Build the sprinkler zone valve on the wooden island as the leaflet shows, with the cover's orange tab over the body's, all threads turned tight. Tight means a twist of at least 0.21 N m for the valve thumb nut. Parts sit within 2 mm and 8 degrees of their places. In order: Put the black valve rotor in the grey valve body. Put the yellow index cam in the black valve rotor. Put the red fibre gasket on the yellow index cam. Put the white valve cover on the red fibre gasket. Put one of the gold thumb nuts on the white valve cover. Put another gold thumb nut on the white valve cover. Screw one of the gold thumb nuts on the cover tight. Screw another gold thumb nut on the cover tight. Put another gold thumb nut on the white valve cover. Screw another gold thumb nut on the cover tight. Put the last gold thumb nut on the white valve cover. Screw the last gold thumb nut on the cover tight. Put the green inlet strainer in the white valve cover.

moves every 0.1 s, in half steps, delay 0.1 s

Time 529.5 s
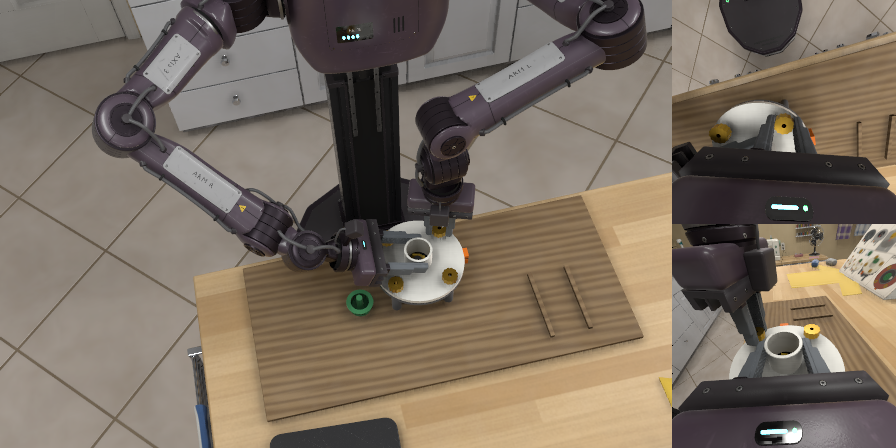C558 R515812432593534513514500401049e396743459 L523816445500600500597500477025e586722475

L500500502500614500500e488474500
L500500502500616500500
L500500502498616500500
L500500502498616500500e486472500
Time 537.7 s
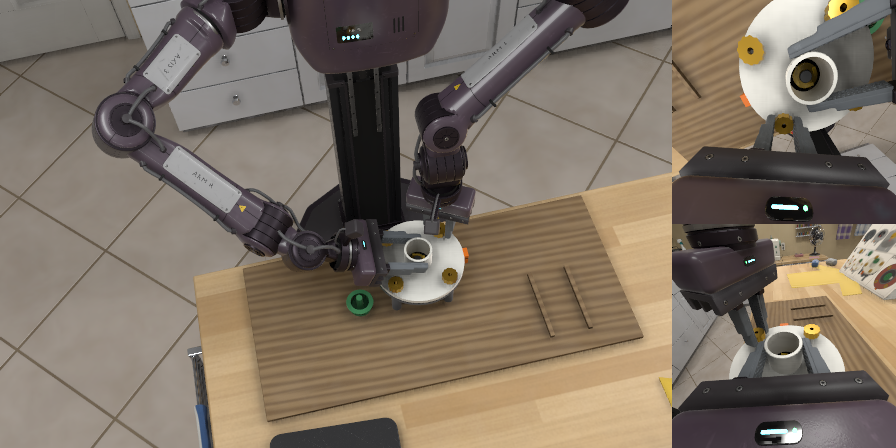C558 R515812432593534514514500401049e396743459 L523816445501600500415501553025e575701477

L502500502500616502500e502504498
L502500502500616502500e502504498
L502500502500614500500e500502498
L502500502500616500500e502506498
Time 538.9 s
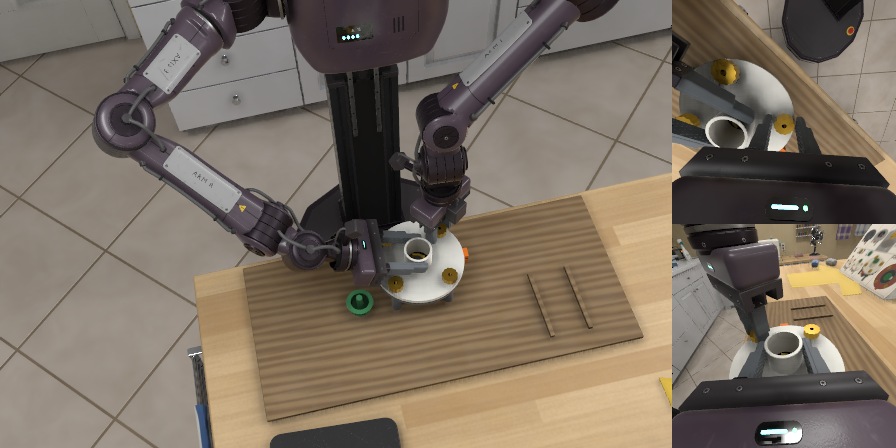C558 R515812432593534514514500401049e396743459 L523816445500600500567500574033e572699477

hold
L500498502
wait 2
L500500502500450500500
L500500502500400500500
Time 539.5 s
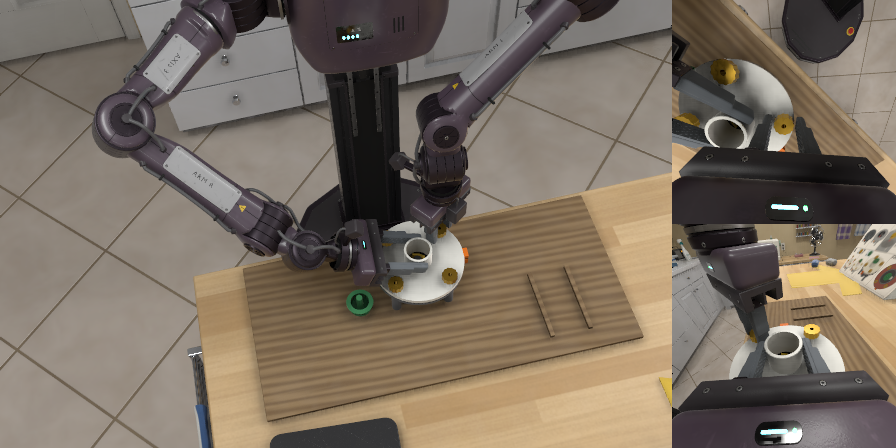C558 R515812432593534514514500401049e396743459 L523816445500600500563500578033e573699477

L502498502500386500500
L502498502500384500500
L502500502500384500500
L502500502500384500500
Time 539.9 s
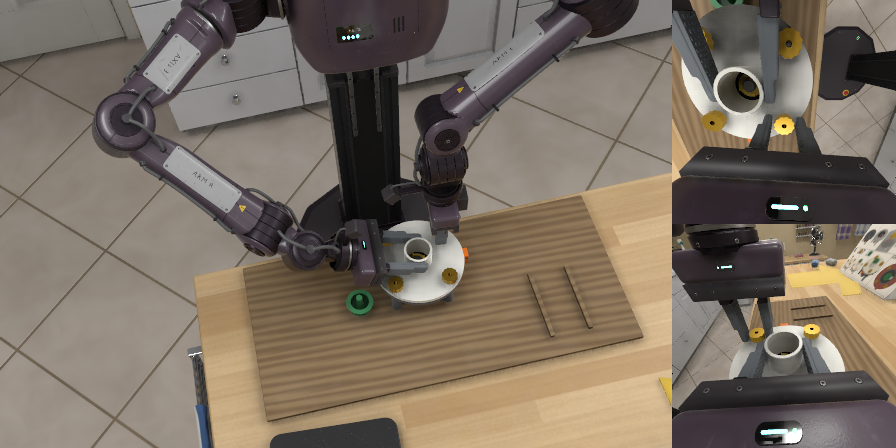C558 R515812432593534514514500401049e396743460 L523817445500600500469500595033e579708476

L501498504498384500500e514526496
L501498504500384500500
L501498504500384500500
L500500502500384500500
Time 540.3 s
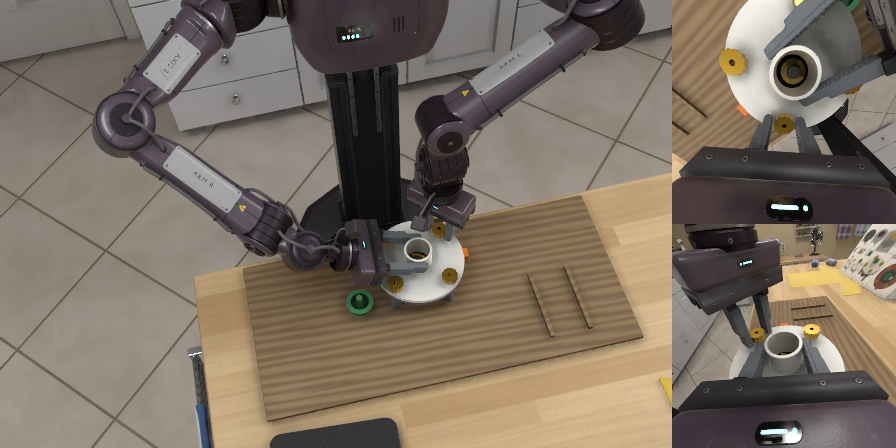C558 R515812432593534514514500401049e396743459 L523816445500600500411500545033e582712475

L500500502500386500500e508524497
L502498502500384500500
L500498502500384500500e504518497
L500500502500384500500e495506497
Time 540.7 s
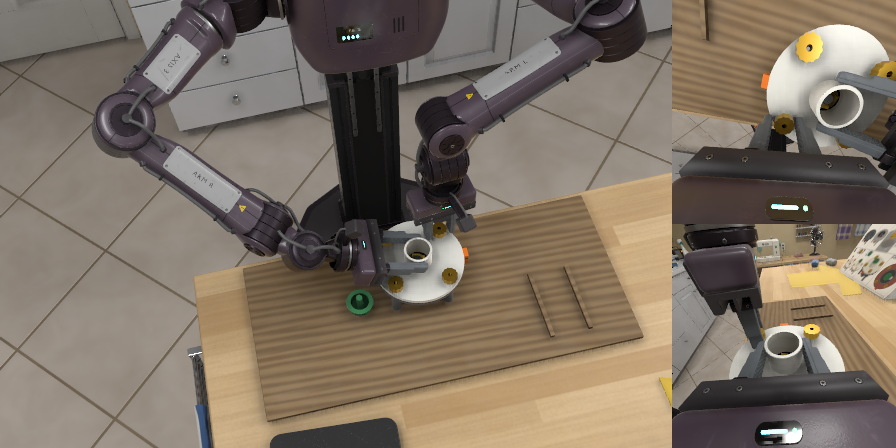C558 R515812432593534514514500401049e396743460 L523816445500600500414500448033e585719475

L500500502500384500500e500506498
L500498502500384500500e496498499
L501498504500384500500e498500498
L501498504500386500500e498500498
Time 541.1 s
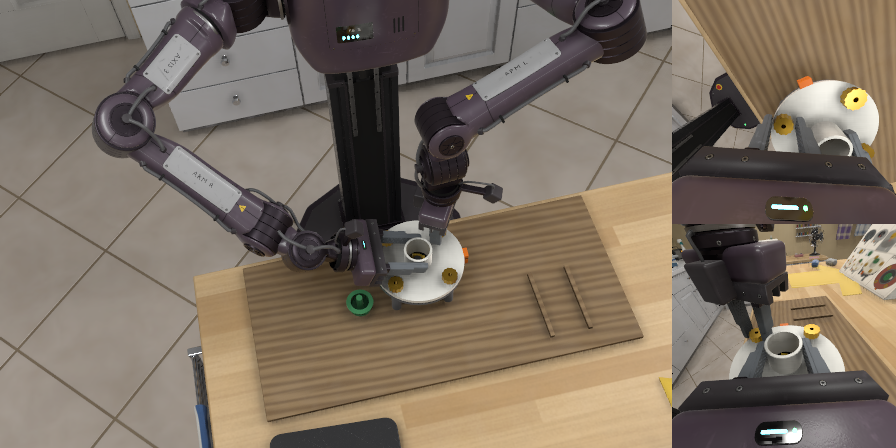C558 R515812432593534514514500401049e396743460 L523816445500600500476500403033e585719475

L502500502502384502500e496500499
L502500502500384502500e500504500
L500498502500384500500e498502498
L501498504500384500500
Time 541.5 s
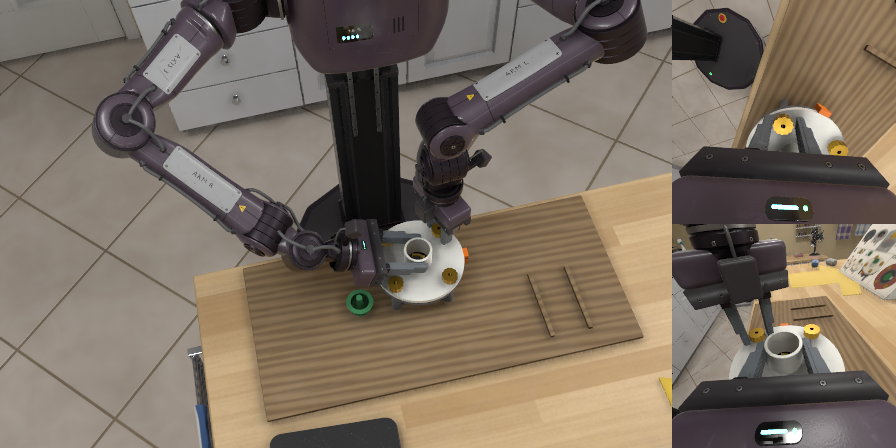C558 R515812432593534514514500401049e396743460 L523817445500600500569500428033e585719475

L500498502500384500500e504520497
L503500504502392500500
L502500502500434500500
L500500502500478500500
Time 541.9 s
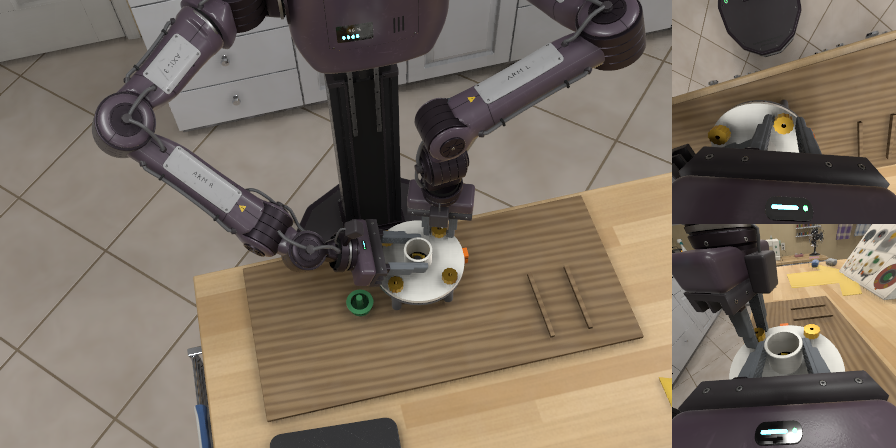C558 R515812432593534514514500401049e396743459 L523817445500600500599500490033e586722474

L501498504
hold
L502498502500502500467
hold
hold
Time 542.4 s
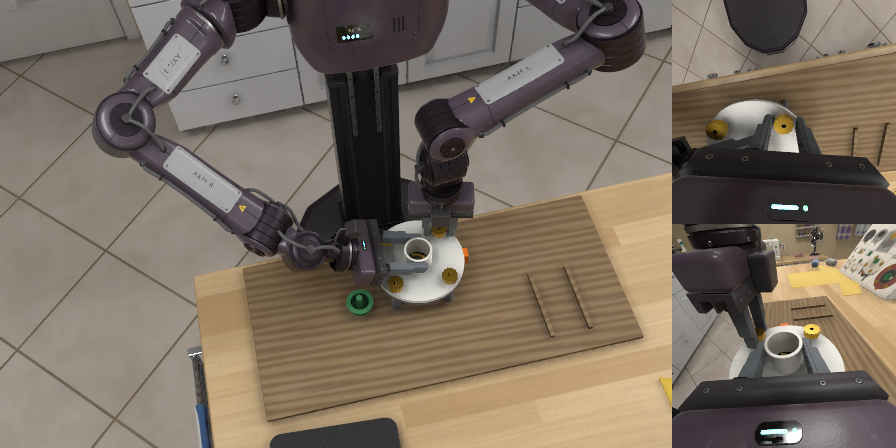C558 R515812432593534514514500401049e396743459 L523816445500600500600500494033e586723474

hold
hold
hold
L503500504498508500500
